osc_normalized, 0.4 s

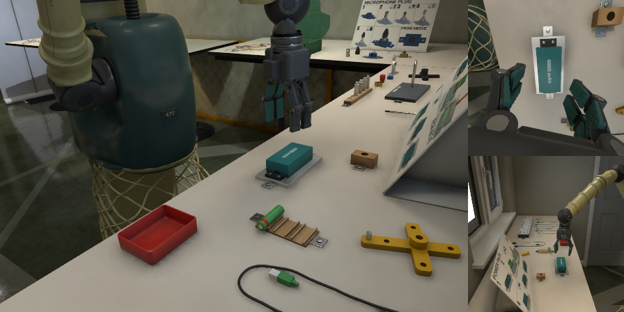R 673 33 123, 0 0 -100, 99 -11 0, 76. Camera 1192 -510 388, -72 55 -42, 63 78 -6

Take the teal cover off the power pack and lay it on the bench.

[0.039, 0.015, -0.224, 0.007, -0.007, 0.469, -0.36]
